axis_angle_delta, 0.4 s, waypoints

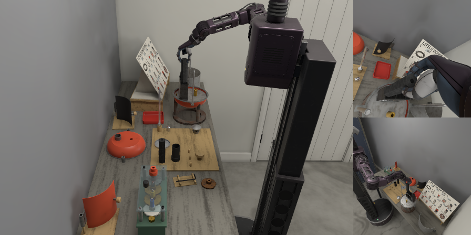R 431 -411 388, -3 -1 -100, 97 -23 -2, 26, tips 13 19 104, 20 57 106, 6 57 105, -8 35 47, -18 35 43. Base. Camera 170 1115 983, 16 -84 -52, -98 -20 3

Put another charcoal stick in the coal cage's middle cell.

position: 1.0 -5.8 -0.6; rotation: 0.11 -0.47 -0.88 3.7; gripper: 1.1; thumb: 0.1 1.4 -0.3; index: -0.1 -0.8 -0.2; middle: 0.0 -0.6 -0.2; ring: 0.0 0.0 0.0; little: 0.0 -0.1 0.1
base: 0.0 0.0 0.0
